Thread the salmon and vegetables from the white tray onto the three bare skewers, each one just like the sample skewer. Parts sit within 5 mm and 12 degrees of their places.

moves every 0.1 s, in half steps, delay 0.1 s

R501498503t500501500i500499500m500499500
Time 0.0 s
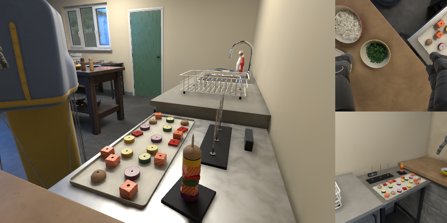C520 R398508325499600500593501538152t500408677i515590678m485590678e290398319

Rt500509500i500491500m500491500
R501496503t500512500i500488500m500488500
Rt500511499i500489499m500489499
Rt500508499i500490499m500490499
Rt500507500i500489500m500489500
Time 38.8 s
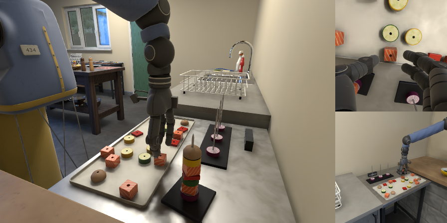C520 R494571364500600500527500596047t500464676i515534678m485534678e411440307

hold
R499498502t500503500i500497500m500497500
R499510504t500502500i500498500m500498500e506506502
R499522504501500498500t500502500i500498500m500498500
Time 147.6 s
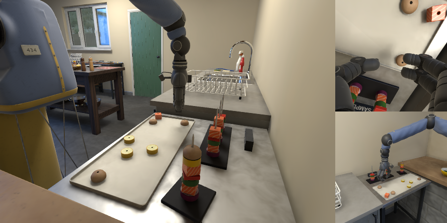C520 R509566432500600499504501600041t500467658i515531660m485531660e443439353

R431520582501484503500e515510529
R431522582501484503500e518512534
R435520577502484501500
R442518568500484500500
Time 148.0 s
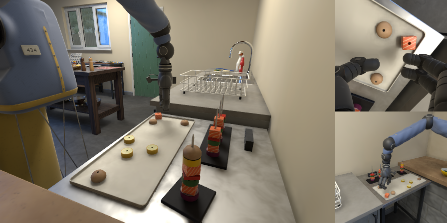C520 R492571451500600500490500600041t500467658i515531660m485531660e447440362

R458522547500488500500
R479524524502492501500
R493516508
hold
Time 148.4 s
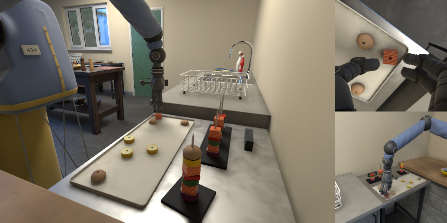C520 R487576457500600500484499599041t500467658i515531660m485531660e449444365

hold
hold
R497508503498500499500
R497518501
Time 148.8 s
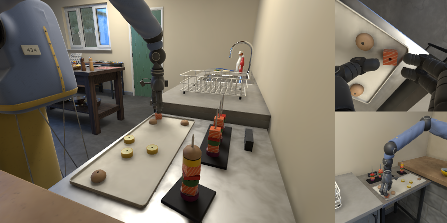C520 R486577457500600500484500599041t500467658i515531660m485531660e450444365

R497528501499500497500
R499528502e506514506
R497522503499500497500e506510508
R499514504e505514504
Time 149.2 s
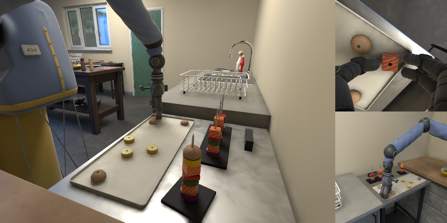C520 R486583457501600500484501599041t500467658i515531660m485531660e451447367

hold
hold
hold
R497498501
hold
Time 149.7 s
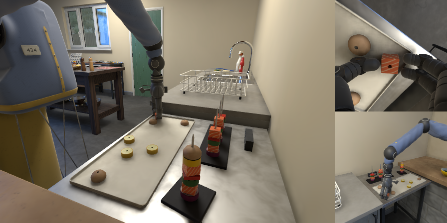C520 R486584457501600499484501599041t500467658i515531660m485531660e451448367

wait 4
Rt500507500i500496500m500495500
hold
Ri500496500m500495500
Ri500496500m500495500
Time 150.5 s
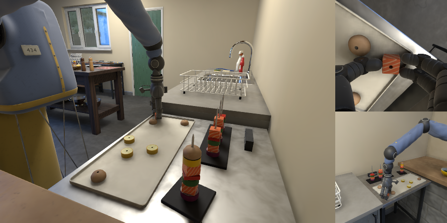C520 R486584457501600499484501599031t500473658i515527660m485526660e451448367

Rt500497500i500496500m500495500
Ri500496500m500501500
Rt500500499i500501500m500500499
Rt500504499i500500499m500499499
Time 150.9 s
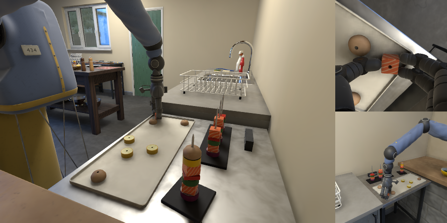C520 R486584457501600499484501599031t500471658i515524660m485525660e451448367

R497488501
R497468501t500504499i500497499m500496499
R504444499500504500500
R515422495500512500500
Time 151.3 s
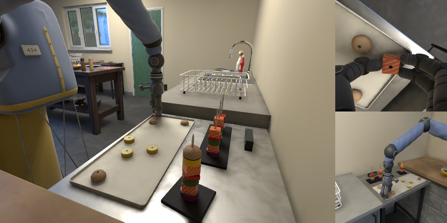C520 R487578457501600500485501599028t500473658i515524659m485523659e450444365

R531416485499516502500e482456490
R554426473499518502500t500503499e484462492
R572440464499518502500e489476494
R581450457500518500500e493486495
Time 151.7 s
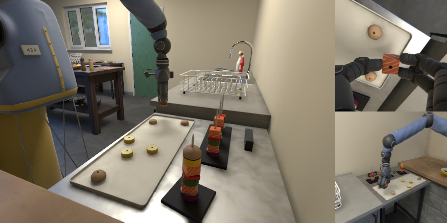C520 R495564452501600500496501600028t500473658i515524659m485523659e447437363

R583456457500518500500e497490501
R584458455498518499500e499492508
R581456457498516499500e502494513
R583454457500516500500e504496518
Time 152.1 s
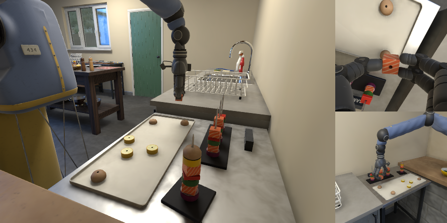C520 R514554442500600500509500600028t500474658i515524659m485523659e445434363

R583456457500518500500e506498524
R583458457498518499500
R583458457499516497500
R583456457499516497500
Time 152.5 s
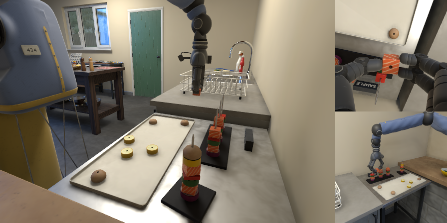C520 R535544432499600500524500597028t500474658i515524659m485523659e447432369

R579464458498516499500
R576480459498516499500e522516563
R566492468498514499500e517510565
R546498478499510497500e514510550
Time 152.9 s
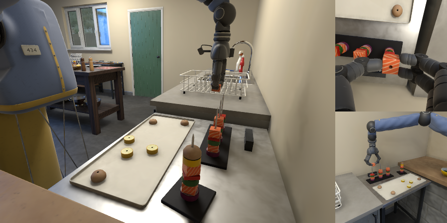C520 R550539424498600501534500594027t500474658i515524659m485523659e449434378

R526500488e511514529
R506500494499502497500
hold
R497498503
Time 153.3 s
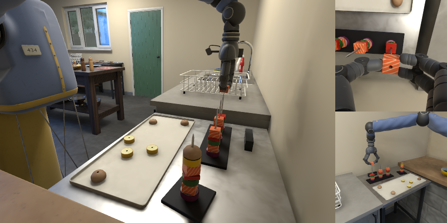C520 R555540421499600501537500593027t500474658i515524659m485523659e451434383

hold
hold
hold
R499498504
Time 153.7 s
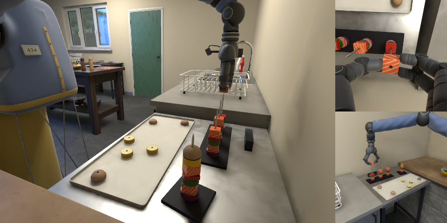C520 R555540421499600500537500593027t500474658i515524659m485523659e451434383

hold
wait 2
R497506503
R497516501
R497532501
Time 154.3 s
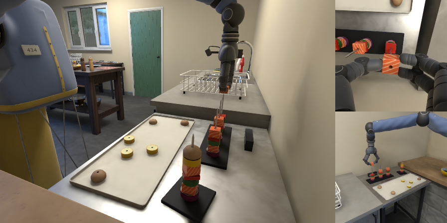C520 R555541421499600500537500593027t500474658i515524659m485523659e451435383

R497544501
R497558503
R497566503
R497564503
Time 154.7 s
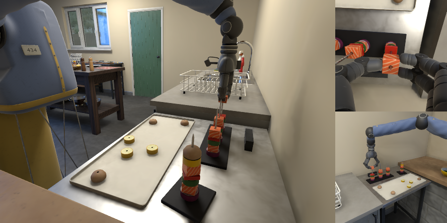C520 R555554421499600500537500593027t500474658i515524659m485523659e453443381

R497558501e514538507
R497542503e510528508
R496528505
R497512501
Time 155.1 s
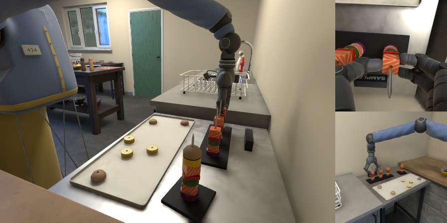C520 R555564421499600500537500593027t500474658i515524659m485523659e455448381

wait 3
Rt500502499i500499500m500498499
R499496502t500499500i500499500m500499500
R499494502t500498500i500502500m500502500
R497492503t500497500i500503500m500503500
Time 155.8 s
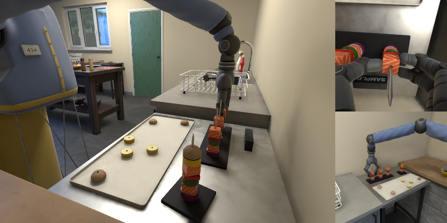C520 R555565421499600500537500593028t500473658i515524660m485523659e455448380

R497480503t500496500i500505500m500504500
R495468502t500495500i500505500m500506500
R480464510t500497500i500504500
R458472517m500504500
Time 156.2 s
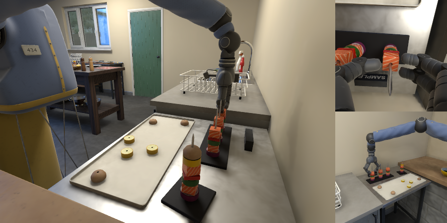C520 R555561421500600500537500593037t500469658i515529660m485527660e454446380

R430486513
R407500505i500501500
R395510490e470484417
R396516476e466488416
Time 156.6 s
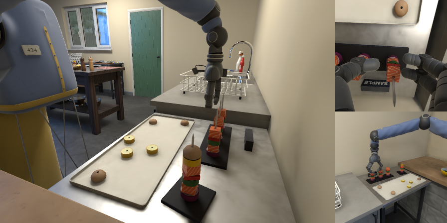C520 R541558423500600500537500593041t500467658i515531660m485531660e449440368

R396516469e464494415
R396518469
R396518469
R396518469
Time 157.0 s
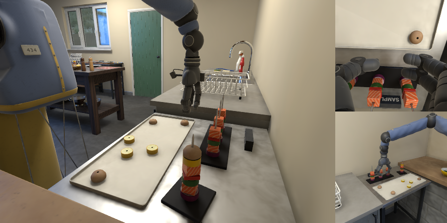C520 R516563416501600500537500593041t500467658i515531660m485531660e438437344

R394518469e460504428
R396518469e460502435
R397516468e459506437
R399516468e457508436
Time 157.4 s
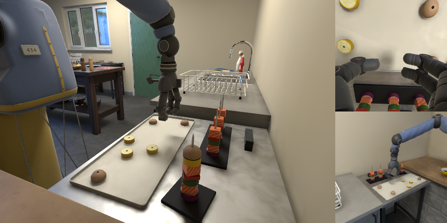C520 R494567408501600500537500593041t500467658i515531660m485531660e429437328

R399516468e454508437
R399518468e454510439
R402518472
R413516476
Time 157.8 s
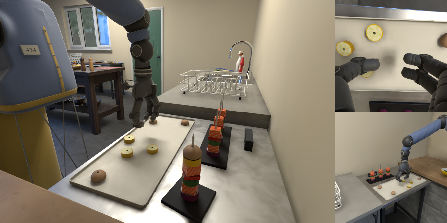C520 R473571400500600500537500593041t500467658i515531660m485531660e419439316

R442520484
R470522494
R489516500
hold
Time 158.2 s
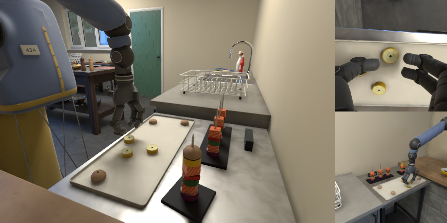C520 R462575397500600500537500593041t500467658i515531660m485531660e416441311

hold
hold
hold
hold
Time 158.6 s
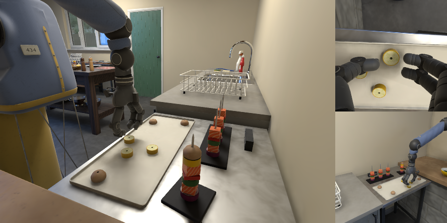C520 R462576397499600500537500593041t500467658i515531660m485531660e416442311

R499496502
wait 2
R499498502
hold
R499500502
R497510501
R497524501503500499500e500516494
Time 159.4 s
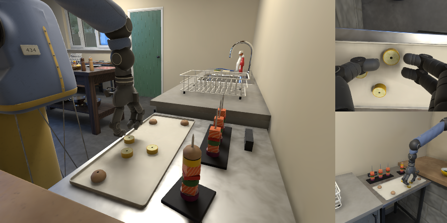C520 R462576397499600500537500593041t500467658i515531660m485531660e416443311

R499534502e503524492
R497538501e506530494
R497530501
R499520502
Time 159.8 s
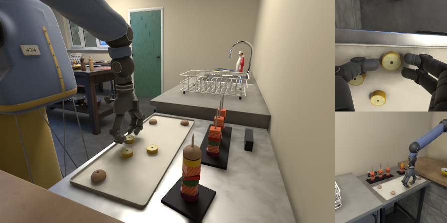C520 R462583397500600501537499593041t500467658i515531660m485531660e417446311

hold
R499502504
R499498502
hold
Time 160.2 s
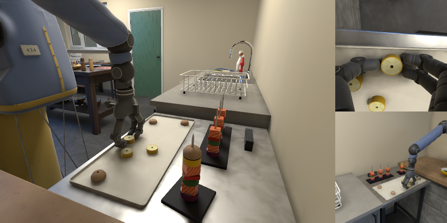C520 R462586397500600501537499593041t500467658i515531660m485531660e418448311

Rt500505500i500496500m500496500
hold
Rt500505500i500495500m500495500
Ri500495500m500495500
Rt500497500m500501500
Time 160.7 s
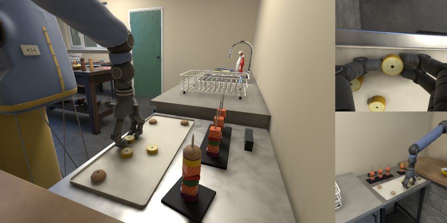C520 R462586397500600501537499593034t500472658i515528660m485528660e418448311

Rt500499500i500501500m500499500
Rt500501499i500500499m500499499
Rt500503499m500498499
R499494502i500499500
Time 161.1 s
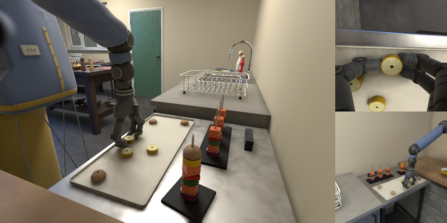C520 R462586397500600501537499593034t500471658i515526659m485527660e418448311

R499476504i500499500m500498500
R499454502
R511428504i500498500e482458498
R528412504e483450505
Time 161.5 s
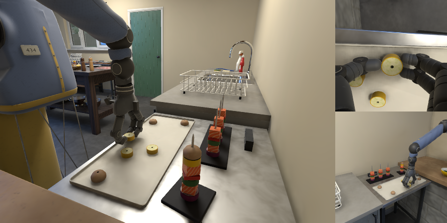C520 R462582397500600501537499593033t500471658i515526660m485527660e417446310

R556420503t500502500m500497499e498456518
R582438502t500503499i500498499e513470528
R597450503e525476538
R599454501i500497499m500496499
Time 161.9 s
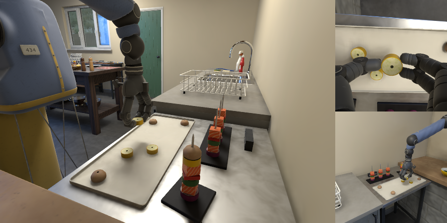C520 R474565397500600501537499593032t500471658i515525660m485527660e416436314

R599456501t500504499
R602456500498500499500
R599458501e537486556
R599458501e538484560
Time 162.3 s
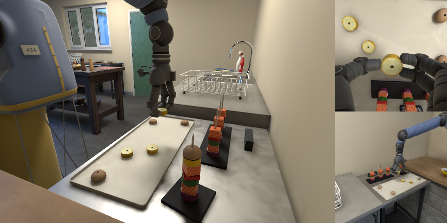C520 R496556397499600501537499593031t500472658i515525660m485526660e423432324

R599456501e538490560
R601456502e540494565
R601456502
R601458502497500497500
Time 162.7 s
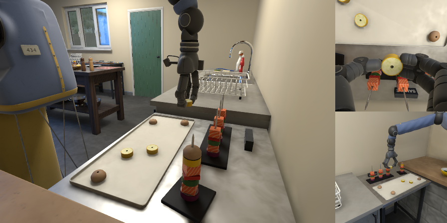C520 R518548397498600501537499593031t500472658i515525660m485526660e431429337

R595472502
R590484502e549516583
R569496503
R544502503
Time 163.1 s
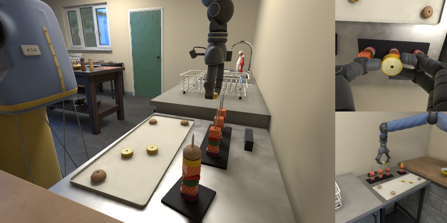C520 R542541397499600501537500593031t500472658i515525660m485526660e442431357

R519502500
hold
hold
hold
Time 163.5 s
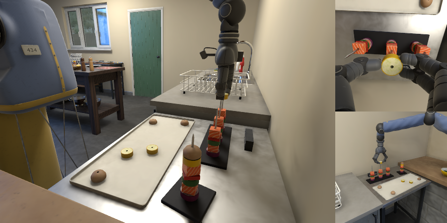C520 R546542397500600501537500593031t500472658i515525660m485526660e443432359

hold
hold
R497506503
R497516503
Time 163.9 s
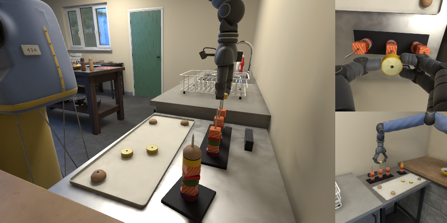C520 R546542397500600500537500593031t500472658i515525660m485526660e443432359

R499526502
R499532502
R497544503
R497548503
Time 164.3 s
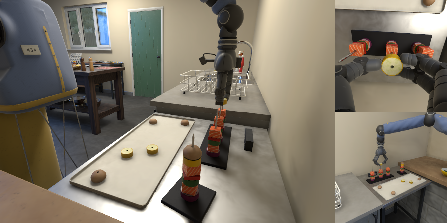C520 R546548397500600500537500593031t500472658i515525660m485526660e444435358

R497544501
R497536501
R499526502e513520511
R499518504
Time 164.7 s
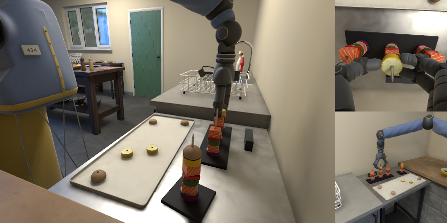C520 R546559397500600500537500593031t500472658i515525660m485526660e446441357

R497508503
hold
hold
hold
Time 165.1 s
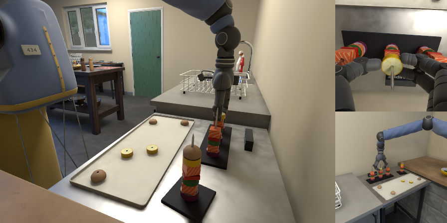C520 R546561397500600500537500593031t500472658i515525660m485526660e446442357

R499496504499500502500t500502500i500499500m500498500
Rt500501500i500499500m500499500
Rt500498500i500502500m500501500
R497492501t500497500i500503500m500503500
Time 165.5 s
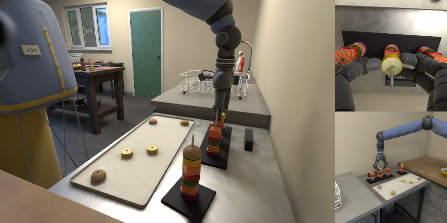C520 R546560397499600500537500593032t500471659i515525660m485527661e447442358

R495480502t500496500i500504500m500504500
R489470507i500504500m500504500
R467474516i500504500
R439484523
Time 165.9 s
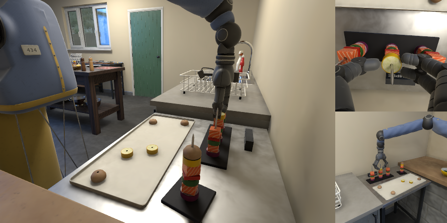C520 R545557398499600500537500593039t500468659i515529660m485530661e446440357

R416494517
R403504504m500500499e462488433
R398514487e458494426
R401520473e455502423
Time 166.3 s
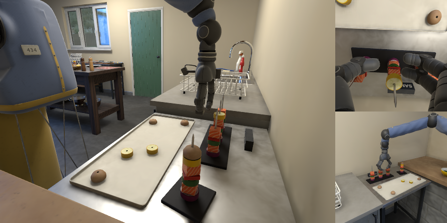C520 R526557400500600500537500593042t500467659i515531660m485531660e436435341

R402524465e453508422
R403526461e453512424
R405522462e451510428
R405522464e450510431
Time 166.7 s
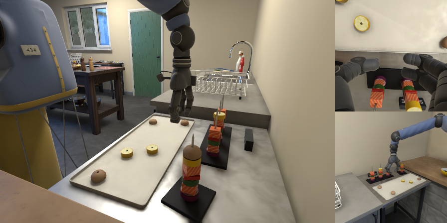C520 R508561393500600500537500593042t500467659i515531660m485531660e428436328

R405522464e448512433
R405522464e445514434
R405522462e444514436
R405522464e445516440
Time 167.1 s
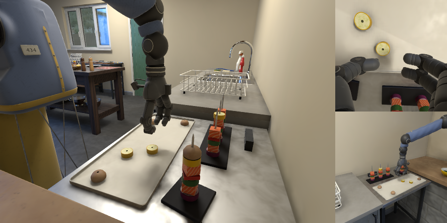C520 R487567384500600500537500593042t500467659i515531660m485531660e416437313

R410522466e445516445
R422522470e450518450
R447522481e471520468
R473524493e491520484
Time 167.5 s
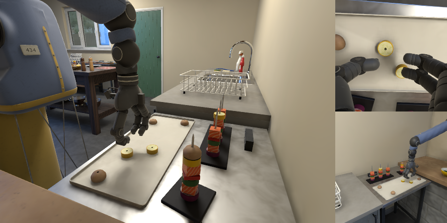C520 R467573375500600500537500593042t500467659i515531660m485531660e403441300

R492516499e500514494
R497504501500500500500e499506497
hold
hold
